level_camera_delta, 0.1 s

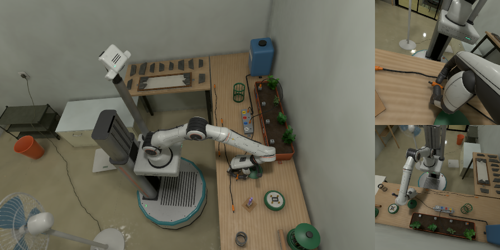R 119 1380 533, -8 97 -22, -94 0 35, 0, tips 25 53 154, 26 78 156, 10 63 89, -14 60 80, -31 59 72. Base. Camera 1402, -12 81 57, 99 14 0

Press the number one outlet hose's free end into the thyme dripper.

R501486503506505495500t503524487i505477486m500500500r499501499l501500500 B500500500
